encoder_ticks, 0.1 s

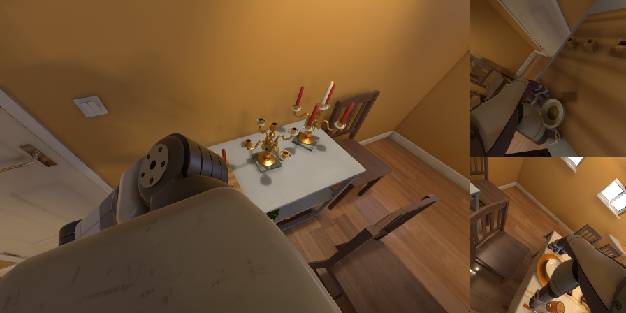R joints 56 77 -29 120 -105 86 -146, 487 -364 1315, 1 1 -100, 100 4 1, 96, tips 15 -12 123, 21 106 124, 4 106 125, -13 107 122, -28 104 102. L joints -54 11 10 113 -1 -94 154, -10 381 812, -1 0 -100, 91 -42 -1, 72, tips 15 -4 124, 24 -90 125, 7 -90 125, -10 -40 66, -22 -39 59. Torso joints 893. Base. Head 66 50. Camera 81 71 1600, 26 59 -77, 92 -40 0
2686,2921,1715,3408,857,3028,387,96,15,-12,123,21,106,124,4,106,125,-13,107,122,-28,104,102,1437,2171,2162,3331,2037,977,3797,72,15,-4,124,24,-90,125,7,-90,125,-10,-40,66,-22,-39,59,893,0,0,2048,2803,2617

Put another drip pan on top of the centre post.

2685,2923,1715,3408,858,3027,387,96,15,-12,123,21,106,124,4,106,125,-13,107,122,-28,104,102,1441,2170,2161,3318,2035,985,3797,72,15,-4,124,24,-90,125,7,-91,125,-10,-40,66,-21,-39,59,893,0,0,2048,2803,2617
